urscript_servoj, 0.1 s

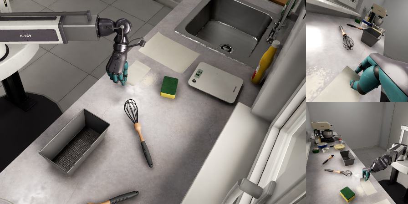R joints -31 98 112 -39 -100 110, 627 204 16, 21 4 -98, 16 -99 0, 0, tips 16 30 123, 21 55 121, 7 36 87, -8 31 79, -18 32 70. Torso joints 540. Camera 1107 -541 1000, -25 58 -78, 85 52 11
servoj([-0.5415, 1.7053, 0.112, -0.6774, -1.7385, 1.9171])
rq_move(254)
set_thumb([0.016, 0.030, 0.123])
set_index([0.021, 0.055, 0.121])
set_middle([0.007, 0.036, 0.087])
set_ring([-0.008, 0.031, 0.079])
set_little([-0.018, 0.032, 0.070])
set_torso([0.540])

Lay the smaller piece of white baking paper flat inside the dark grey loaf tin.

servoj([-0.5446, 1.7078, 0.111, -0.6855, -1.7427, 1.9160])
rq_move(255)
set_thumb([0.016, 0.031, 0.122])
set_ring([-0.009, 0.032, 0.078])
set_little([-0.017, 0.032, 0.071])
